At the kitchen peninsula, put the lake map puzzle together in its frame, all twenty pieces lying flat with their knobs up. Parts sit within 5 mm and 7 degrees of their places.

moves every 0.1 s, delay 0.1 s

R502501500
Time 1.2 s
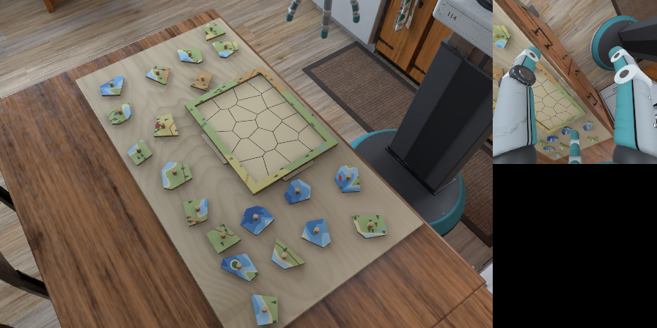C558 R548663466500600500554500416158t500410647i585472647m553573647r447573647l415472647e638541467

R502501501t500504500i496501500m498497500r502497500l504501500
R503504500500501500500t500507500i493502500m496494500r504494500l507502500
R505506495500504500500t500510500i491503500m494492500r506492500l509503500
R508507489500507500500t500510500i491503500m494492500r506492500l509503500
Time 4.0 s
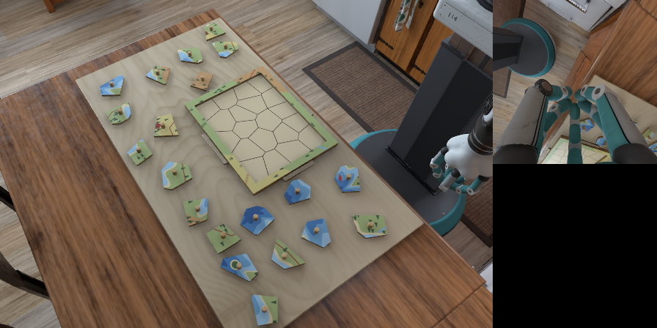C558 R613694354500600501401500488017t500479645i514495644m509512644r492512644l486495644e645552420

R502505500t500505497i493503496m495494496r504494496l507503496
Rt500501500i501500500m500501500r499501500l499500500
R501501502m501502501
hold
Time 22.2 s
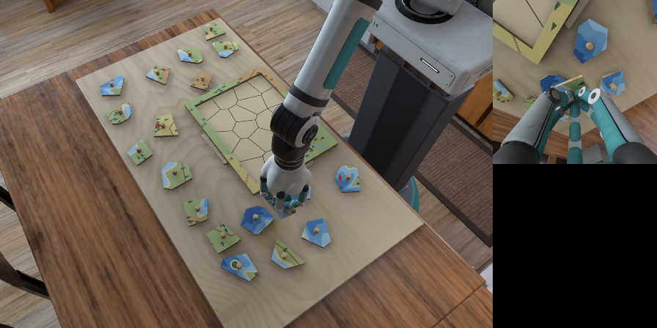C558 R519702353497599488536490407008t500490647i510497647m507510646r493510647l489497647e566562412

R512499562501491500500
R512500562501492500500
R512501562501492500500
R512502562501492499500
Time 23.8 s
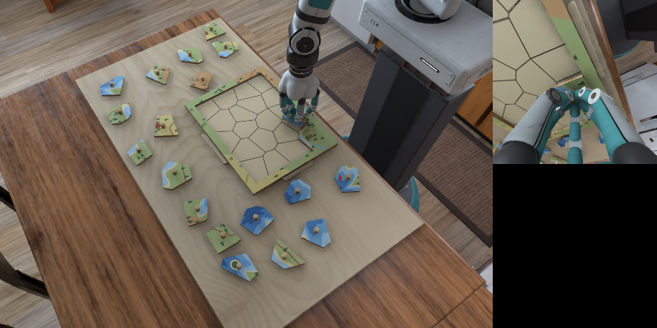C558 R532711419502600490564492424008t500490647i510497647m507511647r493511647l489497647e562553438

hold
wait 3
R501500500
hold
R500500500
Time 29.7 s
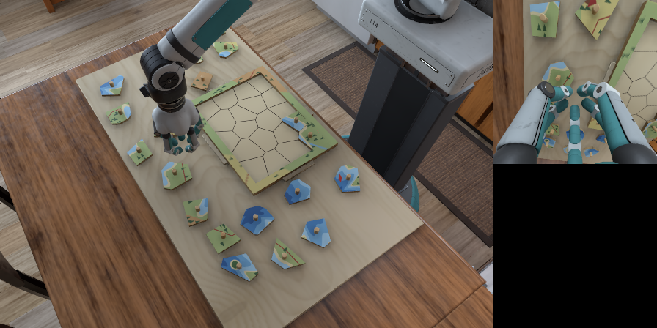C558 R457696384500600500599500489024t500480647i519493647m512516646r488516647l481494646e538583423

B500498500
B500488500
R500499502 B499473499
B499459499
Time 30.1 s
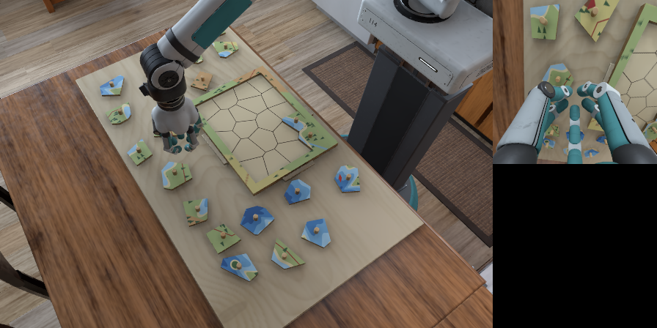C558 R456695386500600501599500489024t500480647i519493647m512516646r488516647l481494646e537583425

B499449499
B499445499
B499447499
B500453499
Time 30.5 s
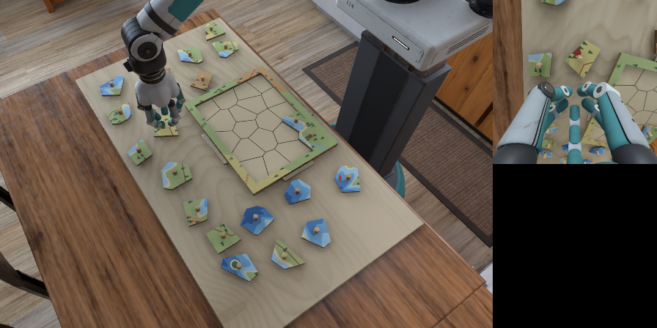C558 R443696407500600500599500488024t500480647i519493647m512516646r488516647l481494646e526583443

B500464499
B500479499
hold
hold
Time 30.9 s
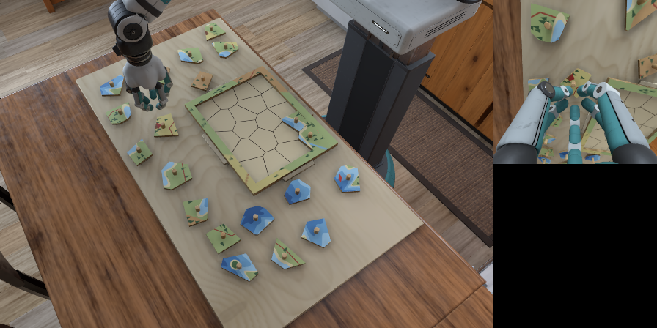C558 R435696419500600500599500488024t500480647i519493647m512516646r488516647l481494646e517583456

hold
hold
hold
hold
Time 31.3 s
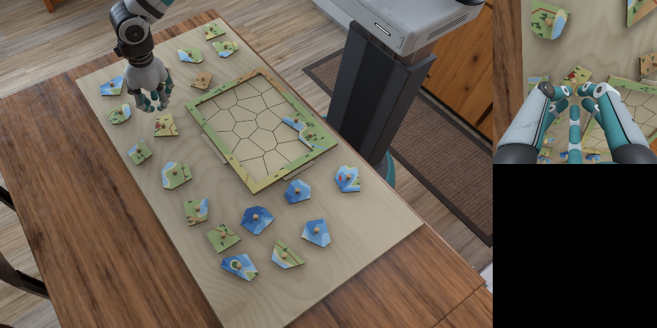C558 R436695418500600500599500488024t500480647i519493647m512516646r488516647l481494646e517583456

hold
hold
R501502501
R501506501
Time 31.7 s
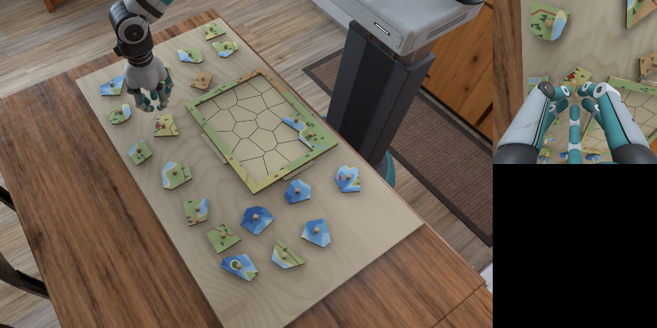C558 R436696418500600500599500488024t500480647i519493647m512516646r488516647l481494646e517584456

R501512500
R502517498
R503527497500499500500
R504534497
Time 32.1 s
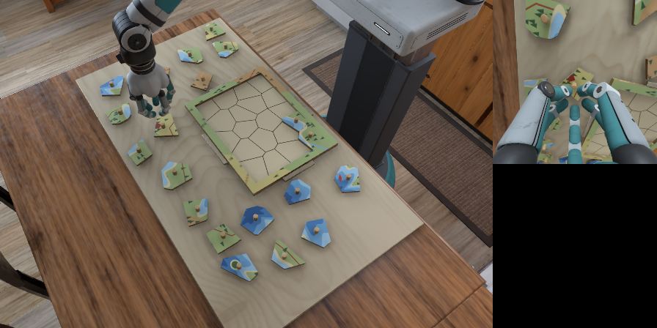C558 R436704417500600501599500489024t500480647i519493647m512516646r488516647l481494646e515588455

R503531498
R501522500
R501513501
R501508501
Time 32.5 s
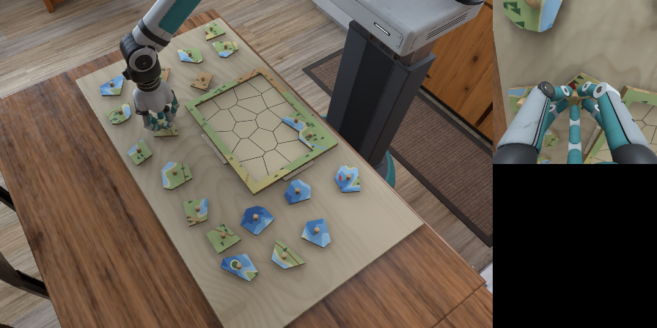C558 R437715416500600501599500489024t500480647i519493647m512516646r488516647l481494646e513594453

R501503501
hold
hold
R501500500t500502500i498501500m499499500r502498500l501500500
Rt500505500i495502500m497496500r504495500l504501500
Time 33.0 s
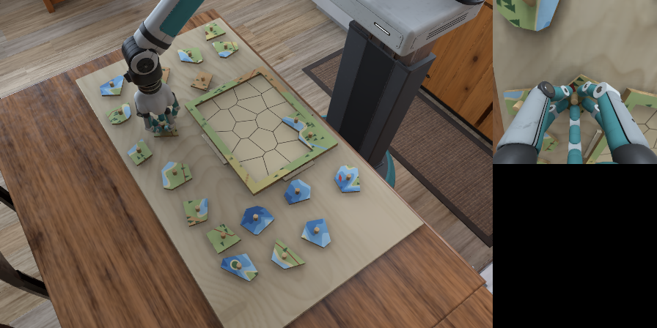C558 R437716416500600501599500489024t500480647i519493647m512516646r488516647l481494646e512595453

R501500500t500505500i495502500
Rt500505500i494502499m497496500r504495499l505501500
Rt500505500i494502499m497496500r504495499l505501500
Rt500505500i495502500m497496500r503495500l505501500
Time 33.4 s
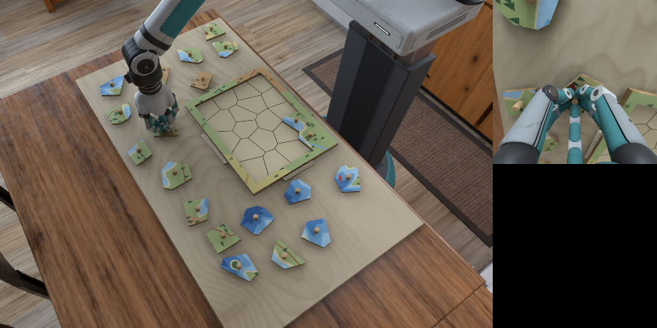C558 R437717416500600501599500489012t500486647i513496647m509512647r492511647l485495647e512596453

Rt500502500i499500500m497496500r500499500l505502500
Rt500500499i500500499m496495499r500500499l505502499
Rt500504498i496501498m498497498r503495497l503501498
Rt500508496i491503495m495494495r507491495l507502495
R500497501t500509496i488504494m494492493r508489494l510503494
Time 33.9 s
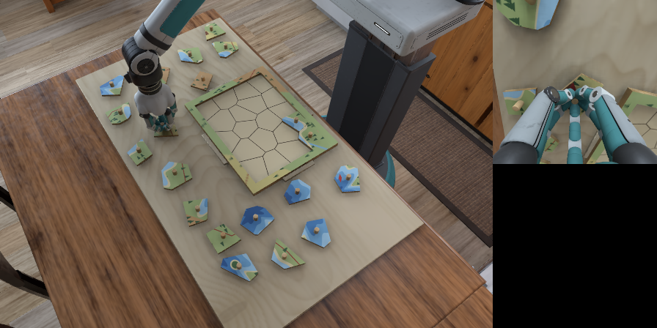C558 R437717416500600501599500489009t500487647i512496647m507510648r492510647l488496648e512596453

R501493501m494491494r507490494
R502486501499502500500
R505481499499506500500
R513480494500516500500
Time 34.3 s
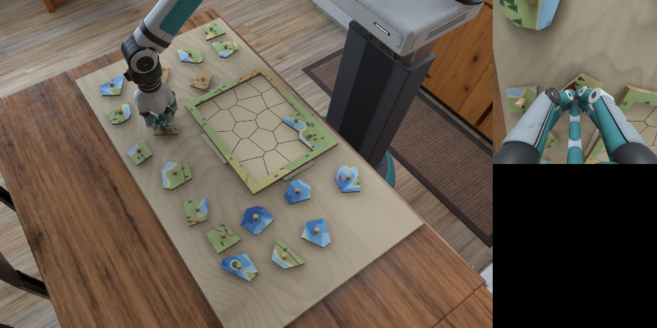C558 R437713416500600500599500487007t500488647i511496647m507509647r493509647l489496647e514592453

R523482489500527500500
R530484486500536500500
R534487485500541500500
R535490484500542499500
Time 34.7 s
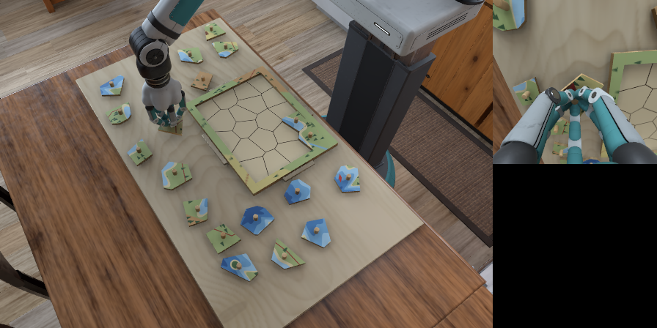C558 R448706411500600500584500445007t500488647i511496647m507509647r493509647l489496647e521581451

R534492483500543499500
R534494484500543499500
R535496484500543500500
R535496484500544500500
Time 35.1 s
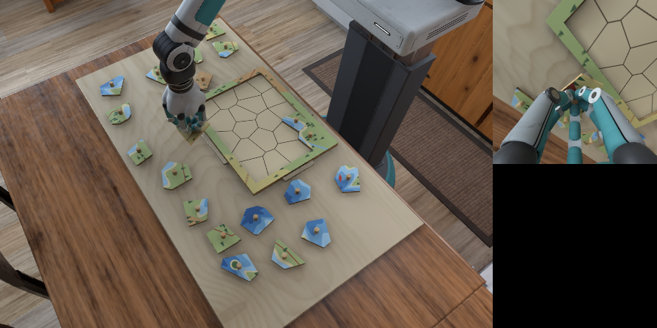C558 R463703403500600500533500406007t500488647i511496647m507509647r493509647l489496647e529574447

R534497484500544499500
R534498485500543499500
R534499485500543500500
R535500484500543500500
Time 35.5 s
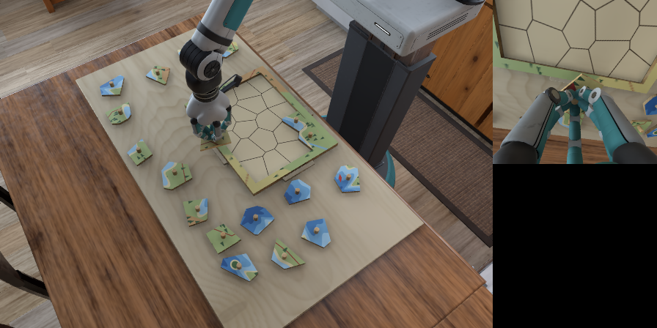C558 R476702396500600500476500403007t500488647i511496647m507509647r493509647l489496647e534571445

R535502484499543499500
R534504485499543499500
R533505485500543500500
R531507486500539500500
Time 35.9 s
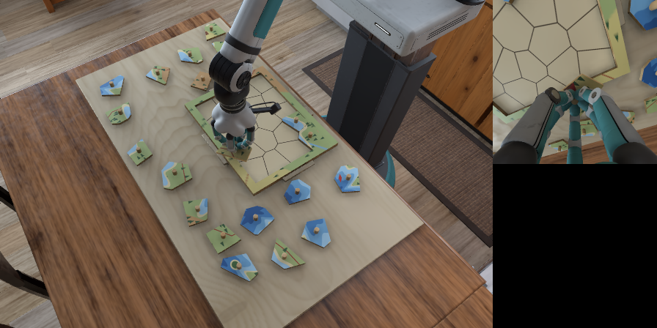C558 R491704389500600500422500438007t500488647i511496647m507509647r493509647l489496647e541568441

R526510488499533500500
R518513493499523500500
R511513496499514500500
R505511499500507499500i490503495
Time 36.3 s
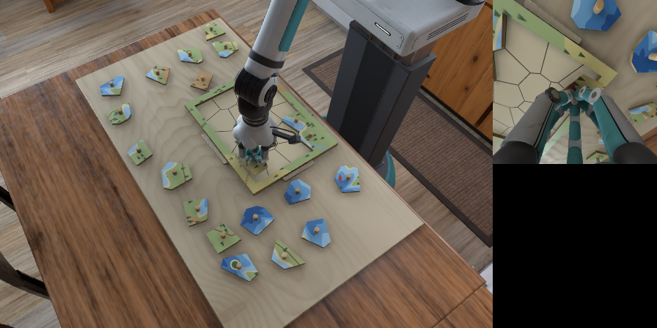C558 R503709383499600500401499484007t500488647i511496647m507509647r493509647l489496647e545570435

R501507501
R500503501
hold
hold
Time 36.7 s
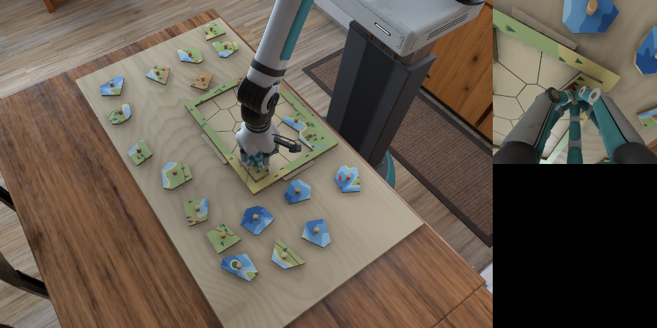C558 R504712382500600500401500488007t500488647i511496647m507509647r493509647l489496647e544571434

hold
hold
hold
R500499502
hold
R500499502
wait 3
R500500501
R499501501
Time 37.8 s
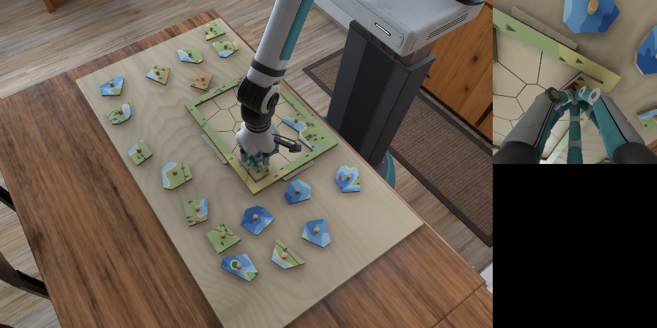C558 R504713382500600500401500488007t500488647i511496647m507509647r493509647l489496647e544572434

R500501502
R500502502
R500504501
R500504500
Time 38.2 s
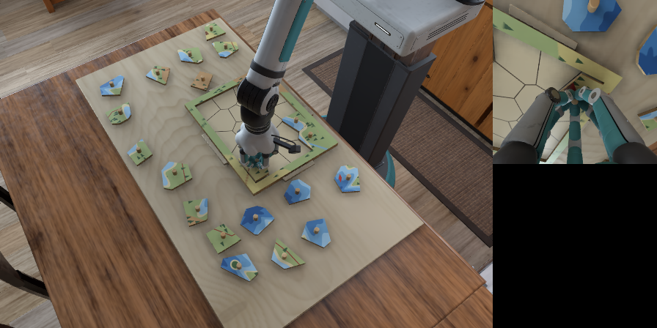C558 R504714382500600500401500488007t500488647i511496647m507509647r493509647l489496647e543573433

R500503499
hold
R500500501
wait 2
R500500502t500506497i493502496m496493496r505493496l508502496
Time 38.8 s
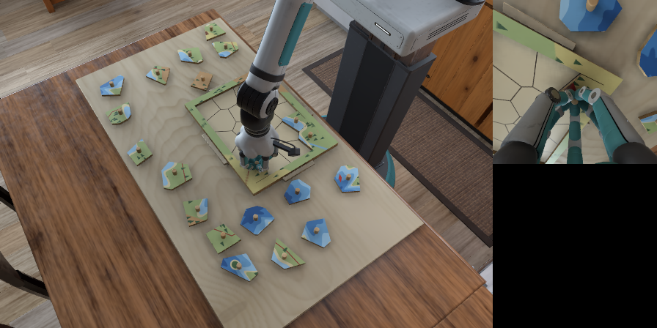C558 R503715382500600500401500488007t500488647i511496647m507509647r493509648l489496647e543574433

Rt500502499i497501499m499498499r502498499l503501499
Rt500499500i501500500m500501500r500501500l499500500
hold
Rm500501499r499501499l499500499
Rt500499500i501500500m501501500l499500500
Rt500497500i503499500m502502500r498502500l497499500
Rt500493499i507498499m504505500r496506500l494498500
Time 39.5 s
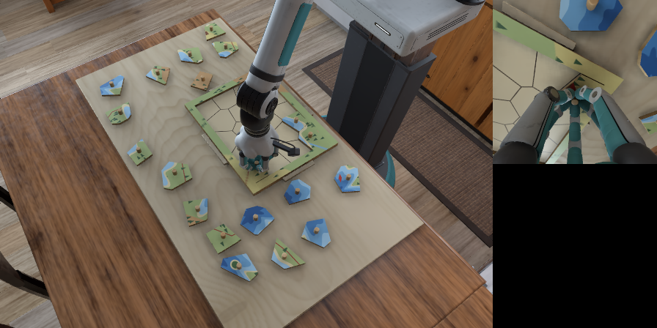C558 R503716382500600500401500488012t500486647i513496647m509511647r492511647l487496647e543574433

Ri508497499
Ri505498500
Rt500499500i502499500m501502500r499502500
R501496501
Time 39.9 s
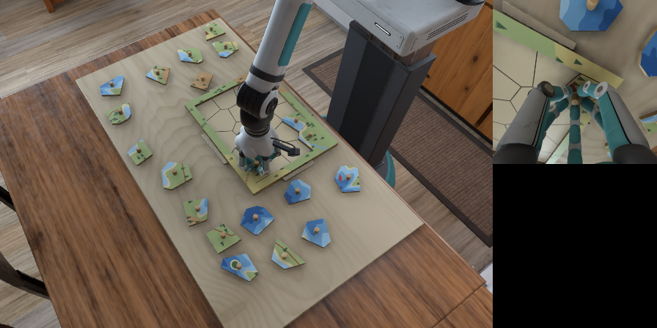C558 R503716382500600500401500488024t500480647i520493647m512516647r488516647l482494647e543574433

R500491501
R499486499i499500500
R497482494
R492481480499499501500
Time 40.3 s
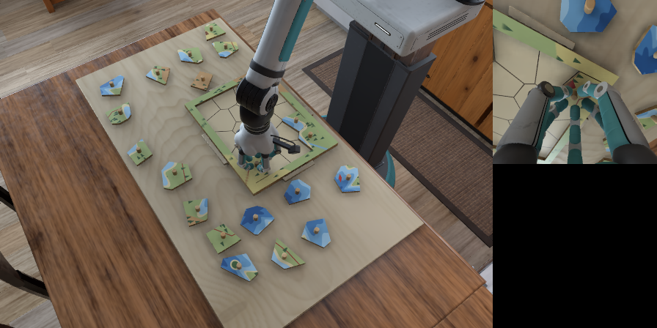C558 R503710380500600500401500488024t500480647i519493647m512516647r488517647l481494647e544571434

R486484468499497501500
R483489459499497500500
R481493455499497500500
R480496453499496501500
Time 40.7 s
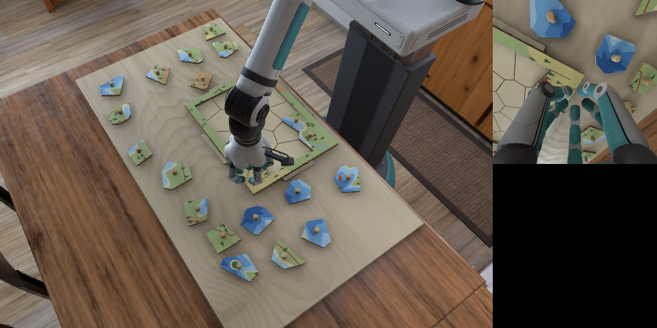C558 R495705363500600499401500484024t500480647i519493647m512516647r488517647l481494647e543579428

R481499455499496501500
R482502458499497501500
R483504461499497501500
R486507467
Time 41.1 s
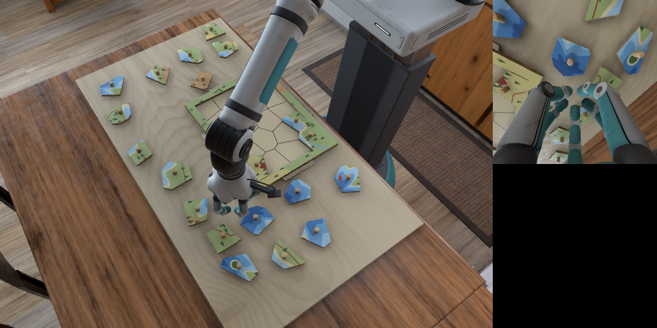C558 R487706343499600499402499479024t500480647i519493647m512516647r488517647l481494647e540598420

R489509474498498501500
R490510478498498501500
R493512485
R497516493
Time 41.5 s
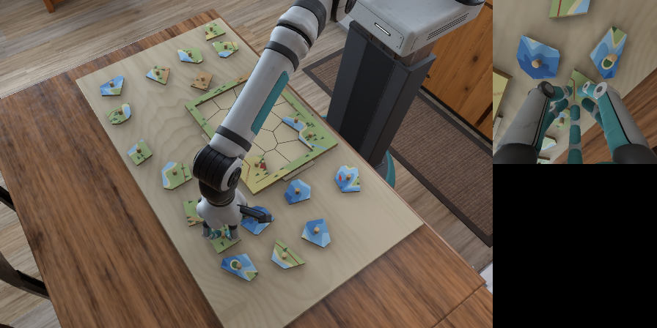C558 R483712333498600498403498477024t500480647i519493647m512516647r489517647l481494647e538618416

R499513498
R500508501
R501503502
R501501502
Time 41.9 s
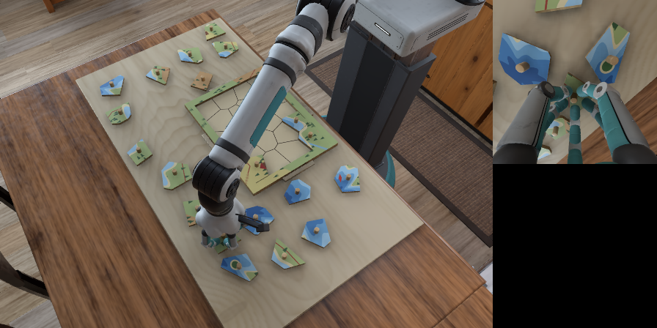C558 R482716332498600497403498477024t500480647i519493647m512516647r489517647l481494647e538624416

hold
hold
hold
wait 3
R501498503
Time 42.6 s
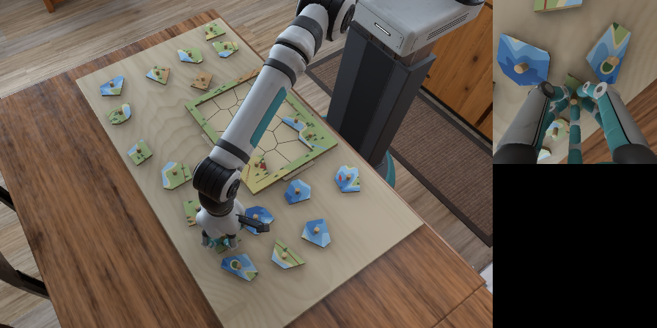C558 R482717332498600497403497477024t500480647i519493647m512516647r489517647l481494647e538624416

hold
hold
hold
Rt500503500i498501500m498497500r502497500l503501500
R502500503t500505500i495502500m497495500r503495500l505502500
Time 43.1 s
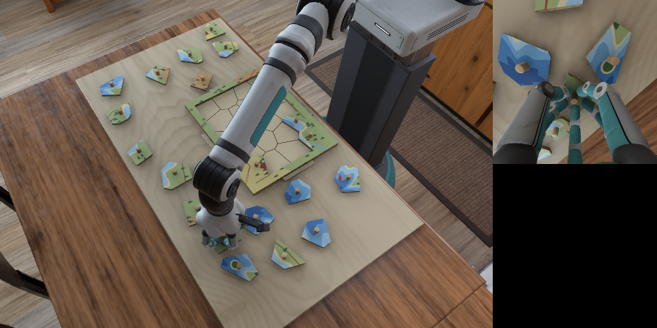C558 R482716332498600497403497477024t500480647i519493647m512516647r489517647l481494647e538623416

Rt500505500m497495500l505502500
R501499502t500505500i495502500m496495499r504494499l506502499
Rt500505500i495502500m496495499r504495499l506502499
Rt500505500i495502500m496496500r504495500l505502500
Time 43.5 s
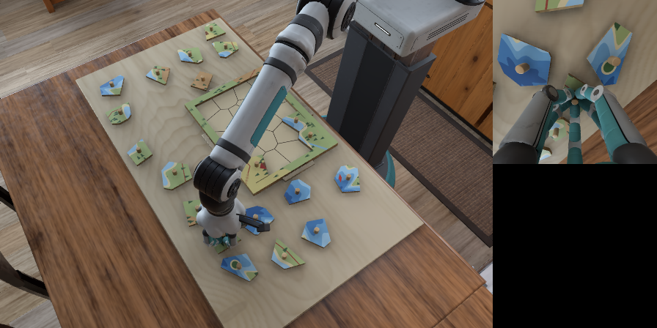C558 R483717332498600497403497477011t500486647i514495647m508511647r492511647l487496647e538623416

Rt500501500i494502500m499500500r500499500l501500500
Rt500503498i496501497m497496497r503496497l504501497
Rt500507496i492503494m495492494r506492494l509503494
Rt500507496i492503494r506491494
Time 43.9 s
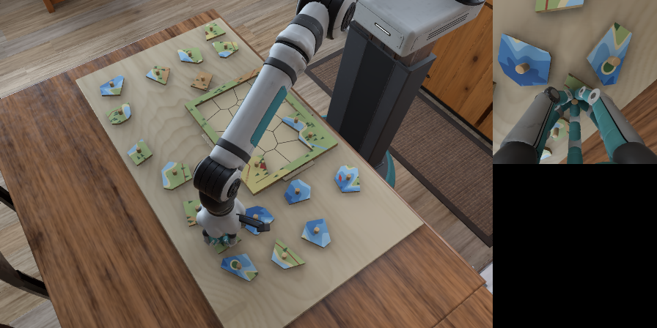C558 R483717332498600497403497477008t500488647i512496647m507510647r493510647l488496647e538623416

R501495502t500505497i493502496m496494496r505493495l507502496
R501491503
R500486504r504494496
R500482508500502500500
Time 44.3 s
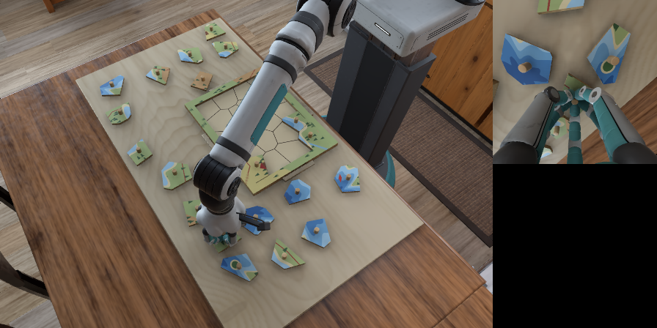C558 R483714333498600497403497477008t500488647i511496647m507509647r493509647l489496646e538620416

R498481519500508500500
R497482530500513500500
R495483541500517500500t500506497i493503496m495494496r505493496l508503496
R494486549500521500500i492503495r505493495
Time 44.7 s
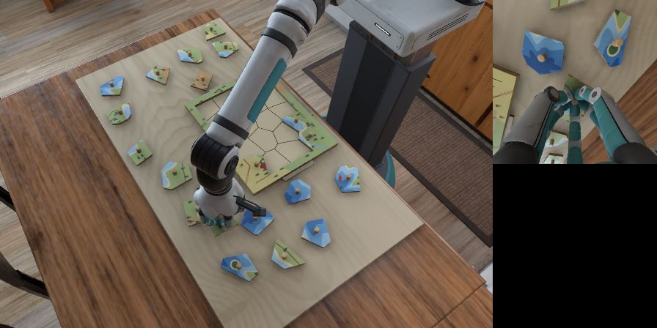C558 R481708342498600497400497491008t500488647i511496647m507509647r493509647l489496646e538606419

R493489555500524499500t500507497m494493495r505492495l508503495
R493491558501526499500l509503495
R493492560501526500500i491503495m494492495
R493494561501526500500t500507496r506491494
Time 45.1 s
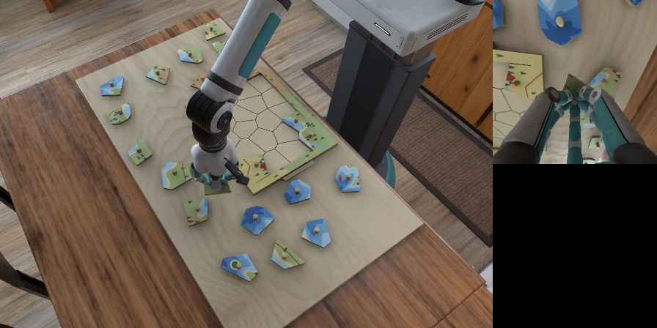C558 R478703369497600498405498532007t500488647i511496647m507509647r493509647l489497646e536581432

R493496561500527499500
R492497560500527500500
R492499560501526500500
R492500560501526499500
